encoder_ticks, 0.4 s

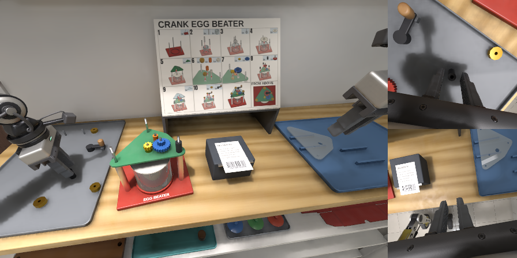R joints 111 78 -82 125 -82 95 39, 376 -297 228, 34 6 -94, 18 -98 0, 18. L joints 86 71 -92 98 -86 77 -38, 444 354 45, 7 -15 -99, -90 -43 0, 32. Torso joints 383. Base. Camera 127 -2 420, 80 -2 -60, -2 -100 0
3306,2932,1120,3475,1114,3127,2489,18,3029,2859,1001,3163,1070,2923,1612,32,383,0,0,2048

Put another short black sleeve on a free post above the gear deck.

3306,2932,1120,3475,1114,3127,2489,18,3007,2854,993,3156,1062,2898,1606,33,383,0,0,2048
